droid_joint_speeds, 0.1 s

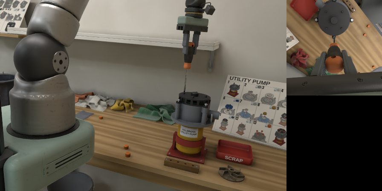R joints -7 29 -35 84 17 73 90, 563 -160 391, 0 1 -100, -87 49 1, 31. Torso joints 582. Base. Camera -325 -480 448, 84 48 -25, 51 -86 7

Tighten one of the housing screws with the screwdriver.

[-0.27, 0.12, -0.44, -0.01, 0.26, 0.08, 2.01, 0.80, 0.000, 0.000, 0.000, 0.00]
